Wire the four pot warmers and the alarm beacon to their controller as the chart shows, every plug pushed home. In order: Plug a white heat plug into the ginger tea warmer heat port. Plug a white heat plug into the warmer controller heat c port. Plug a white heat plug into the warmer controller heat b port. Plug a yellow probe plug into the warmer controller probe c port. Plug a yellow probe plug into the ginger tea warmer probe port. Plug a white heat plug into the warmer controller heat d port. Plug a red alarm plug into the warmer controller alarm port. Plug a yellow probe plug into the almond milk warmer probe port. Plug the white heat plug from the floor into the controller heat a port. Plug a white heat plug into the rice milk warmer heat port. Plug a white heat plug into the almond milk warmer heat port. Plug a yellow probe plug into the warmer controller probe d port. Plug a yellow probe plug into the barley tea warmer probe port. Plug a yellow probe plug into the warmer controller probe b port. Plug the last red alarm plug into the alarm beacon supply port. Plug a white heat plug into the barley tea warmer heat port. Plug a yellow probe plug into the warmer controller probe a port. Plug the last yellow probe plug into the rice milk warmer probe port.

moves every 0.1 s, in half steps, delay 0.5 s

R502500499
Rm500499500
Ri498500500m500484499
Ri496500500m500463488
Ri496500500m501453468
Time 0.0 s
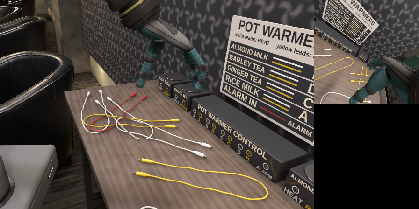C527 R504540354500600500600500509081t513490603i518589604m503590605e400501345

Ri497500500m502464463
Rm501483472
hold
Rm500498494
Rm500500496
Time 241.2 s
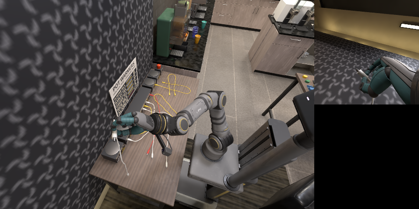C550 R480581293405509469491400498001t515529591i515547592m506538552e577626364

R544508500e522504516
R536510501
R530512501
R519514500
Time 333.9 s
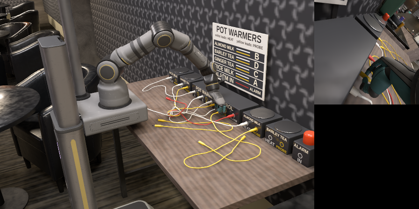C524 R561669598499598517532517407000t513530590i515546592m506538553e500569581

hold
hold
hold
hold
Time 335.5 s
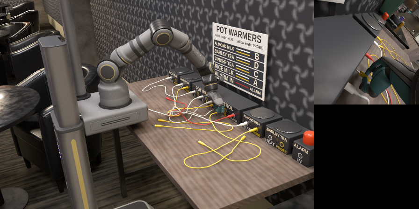C524 R557669596500598518532517407000t515529590i515546592m506538553e498566579

hold
hold
R507502503502500501500
R515502507503500499500
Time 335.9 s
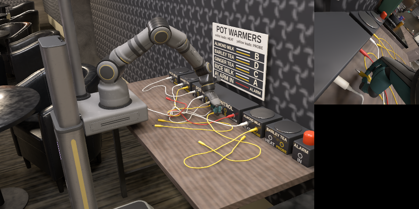C524 R555669595500598518532517407000t515529590i515546592m506538553e497565578

R520502509
R520502509
R518500508
R516500507
R514498504
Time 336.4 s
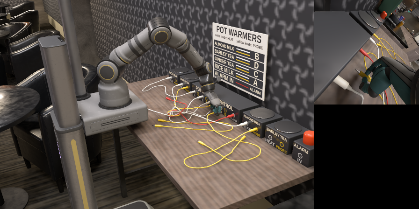C524 R556669596499598518532517407000t515529590i515546592m506538553e498565578

R509500504
R509500504
R507500503
R505500502
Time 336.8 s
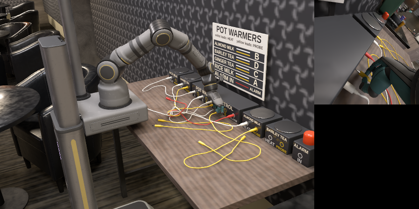C524 R559669597500598519532518407000t515529590i515546592m506538553e499568580

hold
hold
hold
R507500503
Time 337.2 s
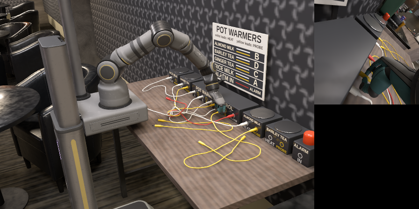C524 R561669598500598519532518407000t514530590i515546592m506538553e500569580

R512500508
R516500509
R517500510
R516498509t505515492i504484488
R515498511
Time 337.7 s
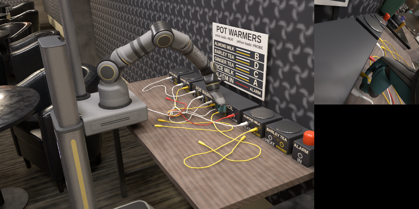C524 R561669598500598519532518407000t514530590i515546592m506538553e500569580

R515500511
hold
hold
hold
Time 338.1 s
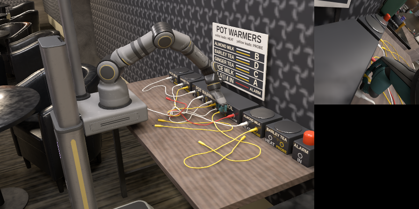C524 R563669599500598519532518407000t513530590i515546592m506538553e501570581

R502500505
R498500504t505512494i503487491
R499500502t502504498i501495497
Rt499500500i500501500
